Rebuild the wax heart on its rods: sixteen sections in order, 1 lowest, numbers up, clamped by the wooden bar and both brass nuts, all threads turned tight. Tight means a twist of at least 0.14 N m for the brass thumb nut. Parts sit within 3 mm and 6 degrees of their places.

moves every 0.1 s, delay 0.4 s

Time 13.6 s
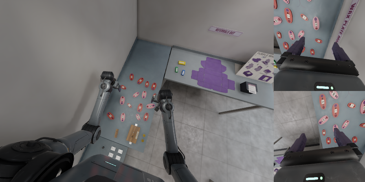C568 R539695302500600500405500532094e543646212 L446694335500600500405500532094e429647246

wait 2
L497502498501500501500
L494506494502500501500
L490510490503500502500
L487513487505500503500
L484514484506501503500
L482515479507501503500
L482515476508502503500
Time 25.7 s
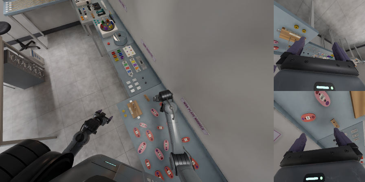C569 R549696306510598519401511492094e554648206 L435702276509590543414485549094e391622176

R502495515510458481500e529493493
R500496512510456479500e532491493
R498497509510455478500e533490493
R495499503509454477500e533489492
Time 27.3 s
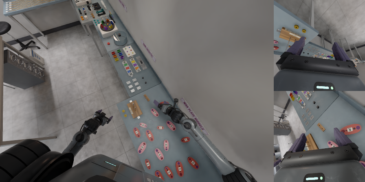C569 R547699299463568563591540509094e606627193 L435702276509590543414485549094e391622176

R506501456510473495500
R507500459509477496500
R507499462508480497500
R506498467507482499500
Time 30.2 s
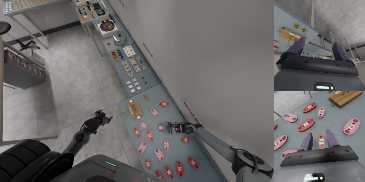C569 R552729249421561502503500600047e611616211 L435702276509590543414485549094e391622176

R500525501499500500460e481515512
R500523500499500500460e481514509
R500518500500501500460e485511505
R500511499e491507502
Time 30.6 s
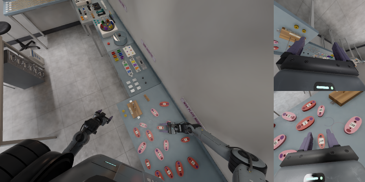C569 R552732249421561502503500600047e609618212 L435702276509590543414485549094e391622176

Re497503500
R500501501
R500501500500500499465
hold
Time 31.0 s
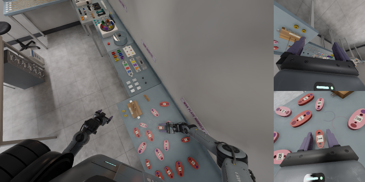C569 R552742249421561502503501600047e601624217 L435702276509590543414485549094e391622176

hold
hold
hold
hold
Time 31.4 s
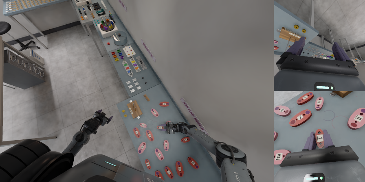C569 R552742250421561503504500600029e600624217 L435702276509590543414485549094e391622176

R499490500
R497478501500501500500
R492465505500505500500e529472493
R484457509500509500500
R474456514500515501500
R465459519500520501500
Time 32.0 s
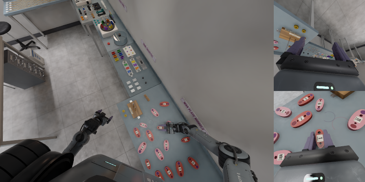C569 R551739250421562503504500600029e602623216 L435702276509590543414485549094e391622176

R458464521500523501500
R457468524500525501500
R457470524500526500500
R457470524501527500500
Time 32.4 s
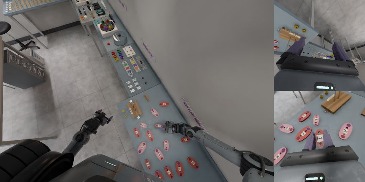C569 R543722254423562517522500598029e614611210 L435702276510590543414486549094e391622176

R457470524501527500500
R459471523500526500500
R462473521500524500500
R467476518500521500500
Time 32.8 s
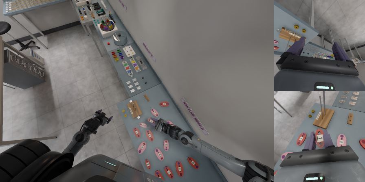C569 R524707265435562544557500582029e616612202 L435702276509590543414485549094e391622176

R476483512500516500500
R484489508500511499500
R492495504
hold
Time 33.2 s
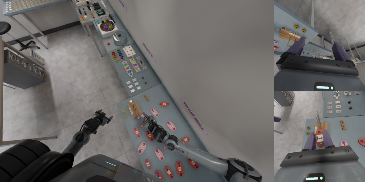C569 R506695275456562565583501556029e607624202 L435702276509590543414485549094e391622176

hold
hold
R495503510e495501510
R489505522e488503518
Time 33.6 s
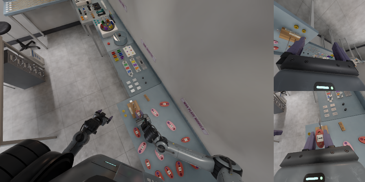C569 R500690278465562570590500544029e597632204 L435702276509590543414485549094e392622176

R484507534
R482509538
R485507531
R490504521
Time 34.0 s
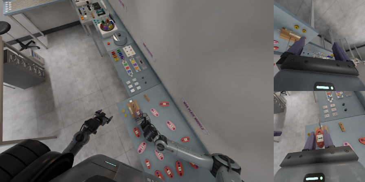C569 R499692281465562570590500544029e596632206 L435702276509590543414485549094e391622176

R495503510
R498501503501500500500
hold
hold
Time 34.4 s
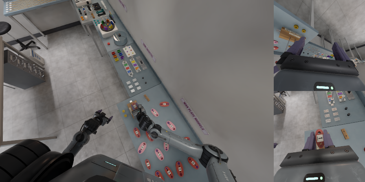C569 R493694294465562570590500544029e588634215 L435702276509590543414485549094e392622176

hold
R500501500
R500502500
R500504500
